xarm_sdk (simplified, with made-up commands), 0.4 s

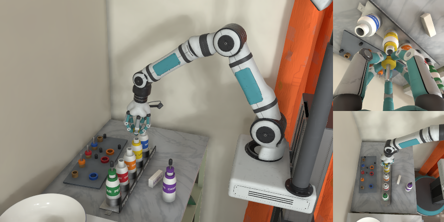R 616 -75 200, 13 2 -99, 27 96 6, 25, tips 0 -21 146, 22 -7 146, 12 17 146, -12 16 146, -19 -6 146. Base. Camera 139 1166 995, 23 -85 -46, -96 -28 4
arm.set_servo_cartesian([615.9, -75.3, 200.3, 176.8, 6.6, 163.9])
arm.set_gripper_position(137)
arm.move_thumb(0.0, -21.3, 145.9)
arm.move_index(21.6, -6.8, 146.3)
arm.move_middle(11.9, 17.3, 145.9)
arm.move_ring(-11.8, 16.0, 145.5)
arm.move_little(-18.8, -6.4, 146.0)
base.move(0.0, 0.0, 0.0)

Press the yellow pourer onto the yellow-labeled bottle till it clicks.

arm.set_servo_cartesian([614.9, -75.4, 184.3, 177.4, 7.0, 164.0])
arm.set_gripper_position(57)
arm.move_thumb(0.0, -8.0, 138.9)
arm.move_index(0.2, -0.8, 133.9)
arm.move_middle(0.1, 0.5, 134.2)
arm.move_ring(-1.6, 1.9, 136.4)
arm.move_little(0.6, 0.5, 134.7)
base.move(0.1, 0.1, 0.0)
